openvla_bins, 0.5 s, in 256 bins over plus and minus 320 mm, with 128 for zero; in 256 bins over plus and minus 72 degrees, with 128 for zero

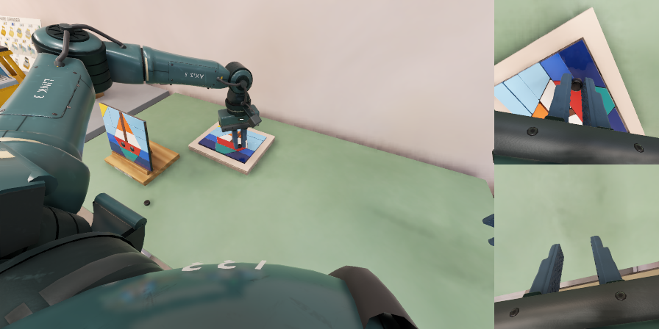R 443 118 331, 0 70 72, 52 -61 60, 35. L -25 -67 611, 0 70 71, -95 22 -22, 14. Base. Head 29 46. Camera 461, 0 -70 -72

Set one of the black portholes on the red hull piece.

128 128 128 128 128 128 80 121 123 141 128 128 128 19 128 128 128 128 128
